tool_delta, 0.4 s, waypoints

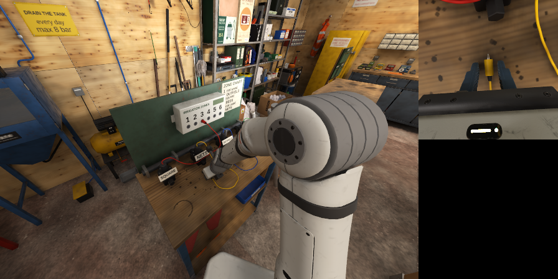R 4 587 455, -24 91 34, 83 0 56, 32. Base. Head 18 38. Camera 1482, 0 61 79, 100 0 0

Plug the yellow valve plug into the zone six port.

R500500500500500499468 B500500500
